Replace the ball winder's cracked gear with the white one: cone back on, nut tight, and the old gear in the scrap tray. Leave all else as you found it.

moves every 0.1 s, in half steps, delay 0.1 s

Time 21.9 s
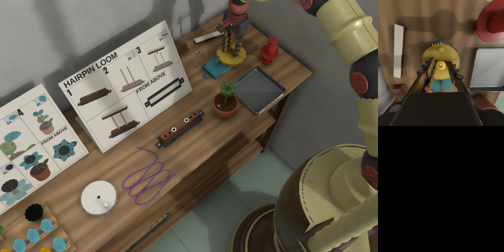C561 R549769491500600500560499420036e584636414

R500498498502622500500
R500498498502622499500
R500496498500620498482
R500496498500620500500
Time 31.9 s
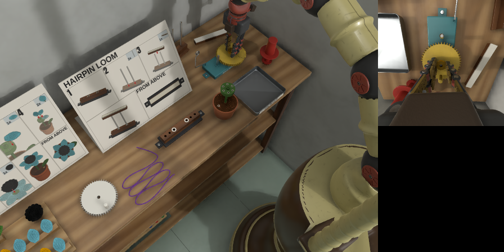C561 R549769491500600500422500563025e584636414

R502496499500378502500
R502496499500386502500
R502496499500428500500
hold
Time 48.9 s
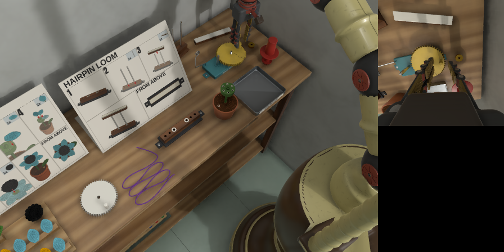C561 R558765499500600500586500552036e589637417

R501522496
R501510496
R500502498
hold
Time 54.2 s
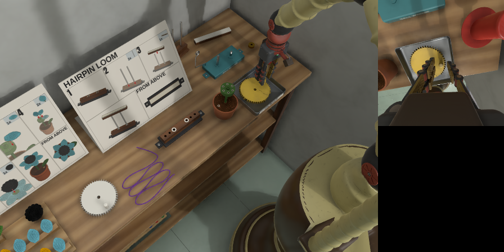C561 R579764457500600501585500552035e600611395

R480394482500498500540
R466400471498498500540
R450412460498496500540
R438424451498496500540
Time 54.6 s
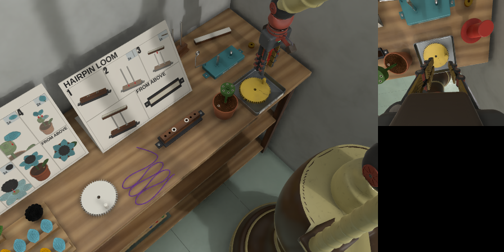C561 R572743451500600501584500554049e601599382

R430438443498494500540
R423448437498494500540
R420460434498494500540
R418470432498492501540
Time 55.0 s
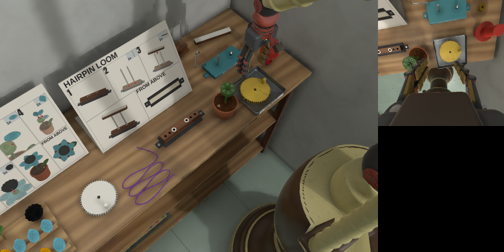C561 R557733440500600501582499557080e598594373

R418480432498492501540
R418484432498492501539
R417490431500492502500
R415494431500492502500
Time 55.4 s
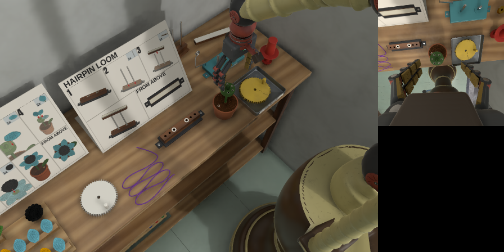C561 R537729424500600501578499562119e591592363

R415498431498494501500
R417500431498494501500
R417504431500492502500
R417506431500492502500
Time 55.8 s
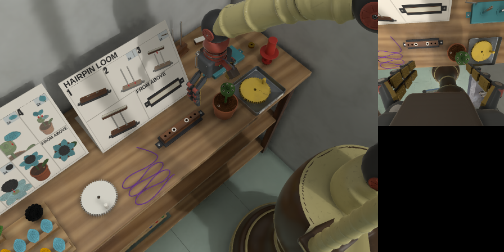C561 R518729410501600501575499566132e583593359

R417510431498492501500
R416512433498492501500
R416514433500492502500
R417516431500494502500
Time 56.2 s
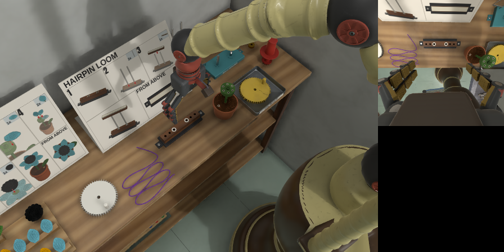C561 R502732397501600501572499570132e575596356

R417518431499494504500
R417520431499492504500
R418522432498492501500
R418524432498492501500
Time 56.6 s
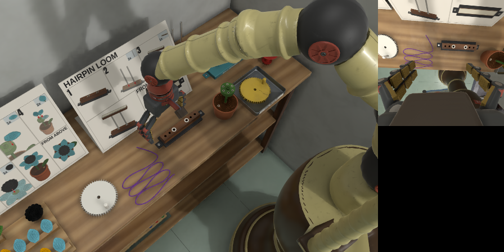C561 R481737381501600501568499574132e560603351

R418526434500492502500
R418528434500494502500
R420530434500494502500
R420530434499492504500
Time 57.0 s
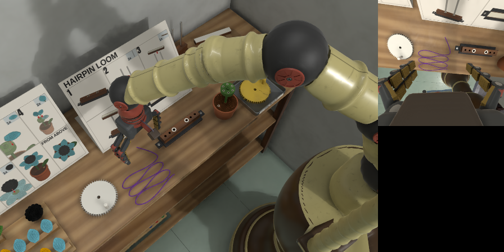C561 R463743367501600501564499577132e547613346

R420532434499492504500
R422536435500494502500
R422540435500494502500
R421542436499494504500
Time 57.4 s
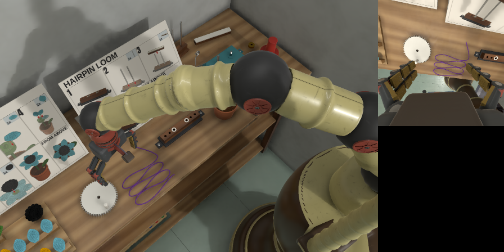C561 R448750355501600501561499580132e538622341

R427548440499492504500
R433550446500494502500
R453548459500496502500
R473540475
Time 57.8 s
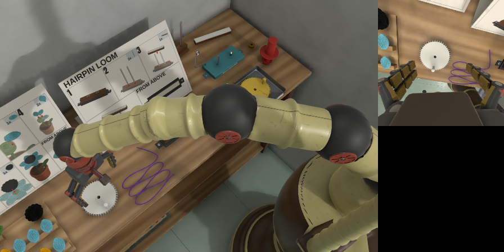C561 R432761343501600501557499582132e526638335

R490522489499498504500
hold
hold
hold
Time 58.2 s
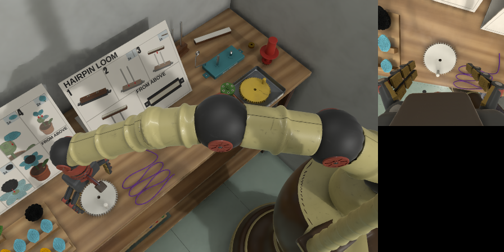C561 R430765341500600500556500583132e523644334

R503518497
R501540494
R501554494
R501550496
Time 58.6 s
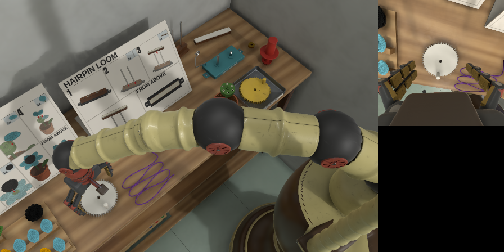C561 R430771340500600500556500583132e522647334

R505540497
R504528499
R502520499
R504520499
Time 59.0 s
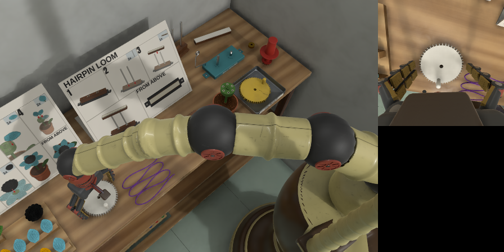C561 R430781340500600500556500583132e520654334

R504512499
hold
hold
R504494499500500500483
